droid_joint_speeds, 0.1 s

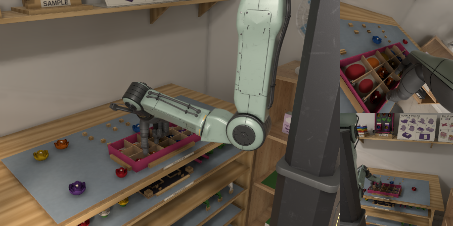R joints -13 -7 109 -37 -98 83, 448 -42 929, 0 0 -100, 24 -97 0, 45, tips 18 5 149, 20 85 150, 8 52 88, -13 49 78. Torso joints 824. Base. Camera -256 697 1506, 59 -70 -41, -77 -64 0

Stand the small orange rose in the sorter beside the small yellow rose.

[0.09, -0.02, -0.01, 0.02, 0.11, -0.11, 0.64, 0.002, 0.037, 0.007, 0.002, 0.013, -0.001, 0.000, 0.000, 0.000, 0.000, 0.000, 0.000, 0.000, 0.000, 0.000, 0.00]
